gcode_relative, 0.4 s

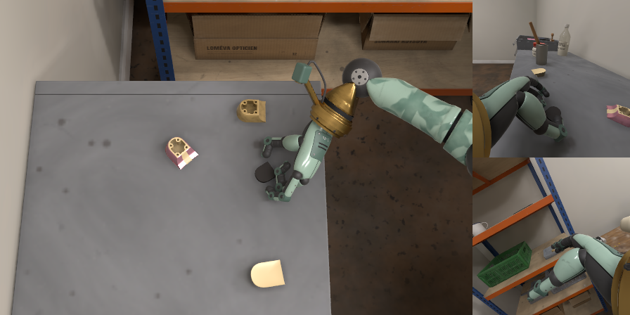R 454 57 327, 51 81 -28, 85 -53 1, 81, tips 13 -10 103, 18 89 104, 3 90 105. L 303 541 15, -6 77 -63, 100 6 -2, 29, tips 13 -11 91, 13 -68 91, 5 -37 62. Camera -105 582 1109, 37 0 -93, 0 -100 0

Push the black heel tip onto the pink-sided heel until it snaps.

T1 G91 G1 X-0.4 Y-0.8 Z0.2
T2 G91 G1 X-7.4 Y0.8 Z-12.5 A0.1 B0.0 C-0.3 S28.6
